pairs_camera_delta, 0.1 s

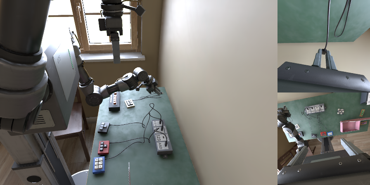R -78 -138 581, 0 81 58, 16 57 -80, 110. L 137 -3 1158, 61 52 60, -1 -76 65, 15. Camera 1597, 0 -81 -58

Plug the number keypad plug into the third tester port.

L: position x=-3 y=-6 z=-56 rotation rx=+17.2 ry=+17.1 rz=+15.7 grip=-15
